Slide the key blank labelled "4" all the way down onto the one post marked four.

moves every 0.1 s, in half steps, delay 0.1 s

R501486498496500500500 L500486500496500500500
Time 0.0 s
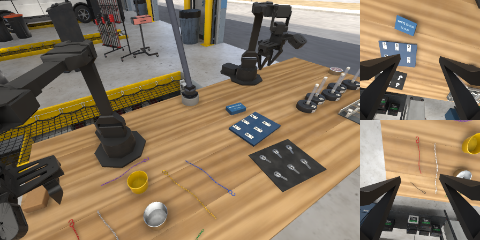C540 R426592284500600503577498563066 L592586432500600502577498564066

R510488502494500499500
R528488510493500497496
R559492524491500496500
R592494540489500495500
R616500555490498493500
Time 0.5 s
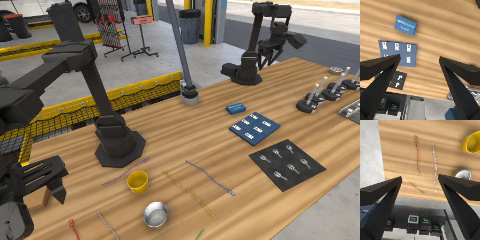C540 R430593286501600502578498562062 L592586432501600502577498564066

R625506564490498493495
R627512564490498493500
R626518562490498493500
R624518561490498493500
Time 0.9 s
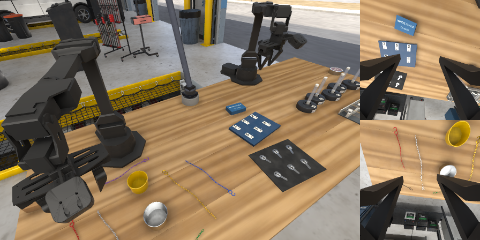C540 R449596295504600499578498562057 L592586432501600502577498564066

R622514565490498493496
R621514564492500494500
R622518560
R624522556493498495500
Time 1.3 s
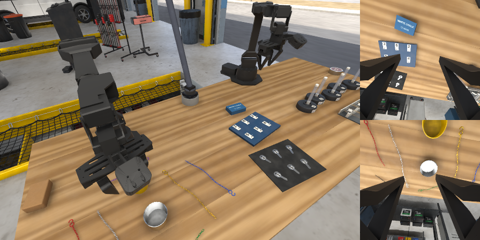C540 R469601306506600497578497562053 L592586432501600502577498564066

R625526553493498495495
R626528551492498494500
R628522547492498494500
R627520549490498493500
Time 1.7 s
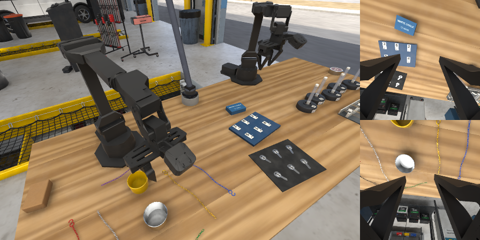C540 R488606314508599494578498562048 L592586432501600502577498564066

R627518549491500492495
R627518549489500491500
R629520550491498492500
R630520553491498492500
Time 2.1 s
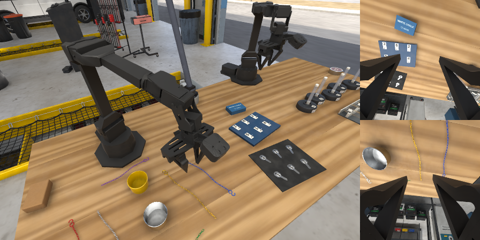C540 R507611323510599491579498562043 L592586432501600502577498564066

R632522553491498492496
R633522554490498489500
R633522554490498489497
R632520553491498490500
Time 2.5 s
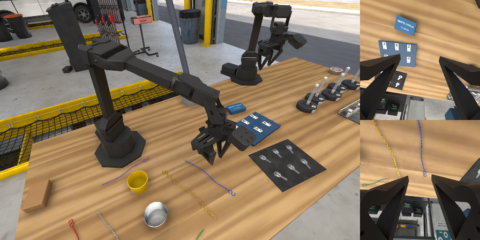C540 R526617332512598487578498562036 L592586432501600502577498564066

R632518553491500490500
R631516551491500490500
R631516551491500490496
R628518552491498490500
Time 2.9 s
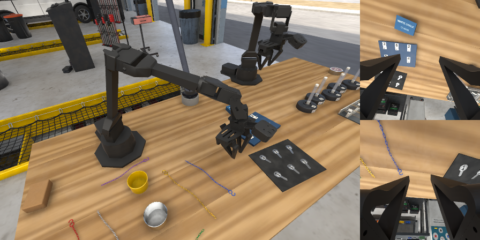C540 R546623341515597483579498562032 L592586432501600502577498564066

R624520552493498490500
R615524551493498490500
R606528547
R587526536
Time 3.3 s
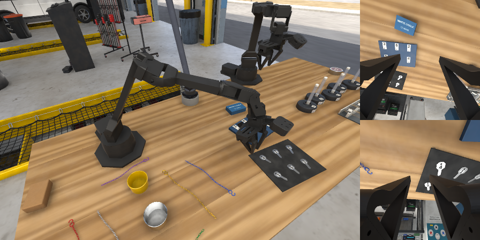C540 R564629349518596481578498563032 L592586432501600502577498564066

R563520525
R538514512
R520514504500500496500
R512512503
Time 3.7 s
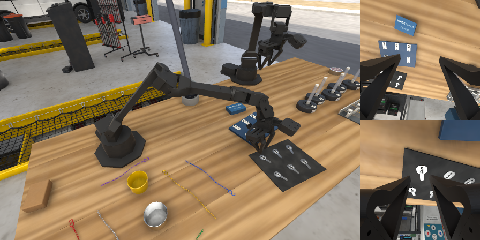C540 R572636353518596480578499563032 L592586432501600502577498564066

R510506502
R508502501
R506496501499502497500
hold
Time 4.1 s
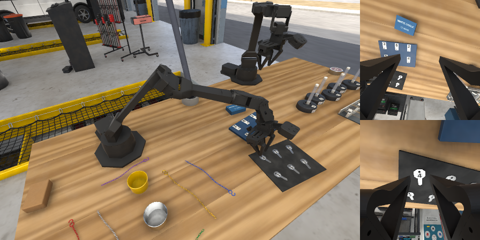C540 R572639354518596480578498563032 L592586432501600502577498564066

hold
R508482501
hold
hold
R516482494
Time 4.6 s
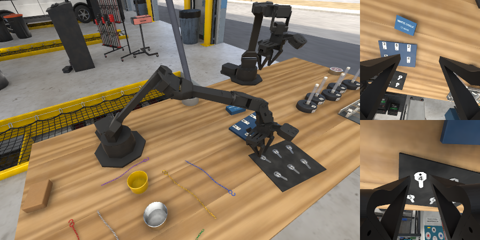C540 R572641353517597480578499563032 L592586432501600502577498564066

R521484487
R522488484
R521490483
R516490483
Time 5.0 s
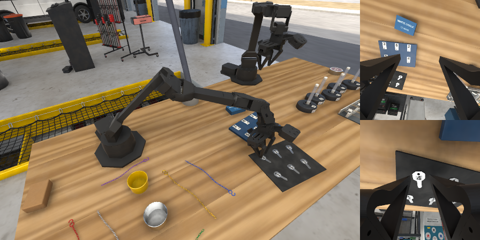C540 R573642353517597480578500563032 L592586432501600502577498564066

R513488486
R513484490
R512482492499500493468
hold
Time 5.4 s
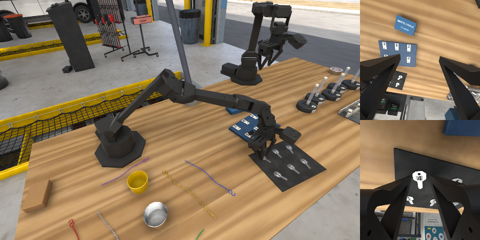C540 R574643352517597480578500562030 L592586432501600502577498564066

hold
R508482491500500496500
R508482492
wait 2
R502456505
R495432522501498494500
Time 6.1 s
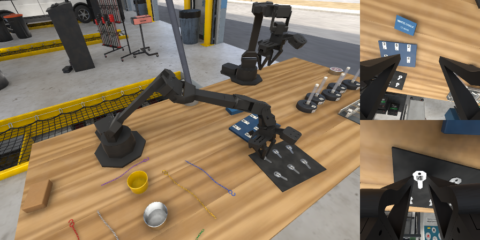C540 R574643352517596480578499563021 L592586432501600502577498564066

R483414554499498493500
R472398588
R466402618499498488500
R460420635
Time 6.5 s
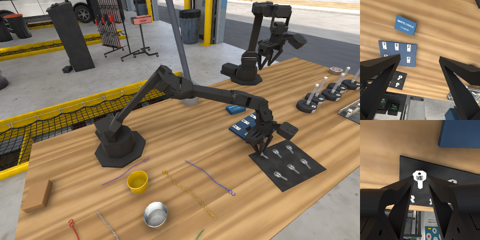C540 R570637359516597480578500562021 L592586432501600502577498564066

R458438641500498489500
R455450638
R453460632
R448466628501500492500
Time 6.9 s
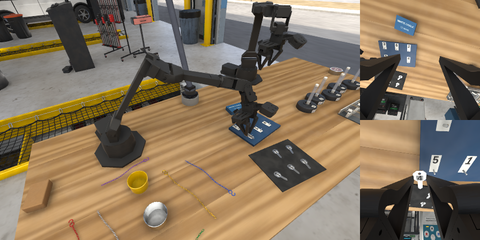C540 R562633381517597480578499562021 L592586432501600502577498564066

R445476625
R444484622
R448506613501500494500
R457524599499498497500
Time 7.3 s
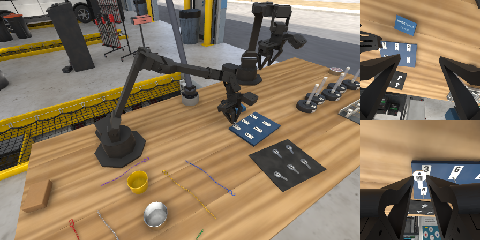C540 R552636400516597480579499561021 L592586432501600502577498564066

R473526571
R488526543499500497500
R498526519
R504520506
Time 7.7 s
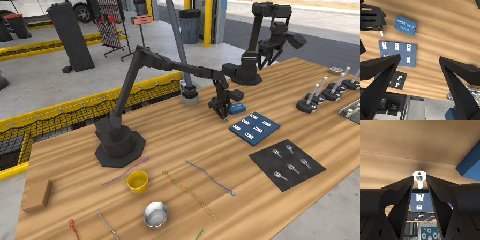C540 R546641411516597480578500562021 L592586432501600502577498564066

R504512502
R504506502502500496515
hold
hold
